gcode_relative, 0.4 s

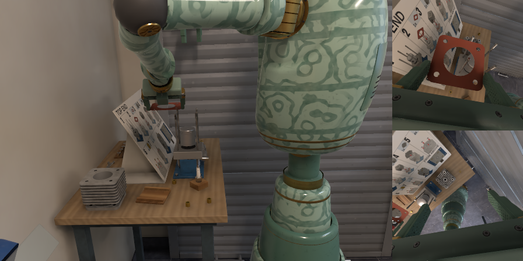R 520 -169 469, 0 0 -100, 1 -100 0, 110. L 402 191 273, 41 -59 -70, -83 -56 -1, 100. Base. Camera -186 928 485, 52 -80 -31, -85 -53 -4

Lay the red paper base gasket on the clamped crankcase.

T2 G91 G1 X-16.3 Y-71.0 Z-11.7 A-0.1 B0.0 C-2.1 S97.0
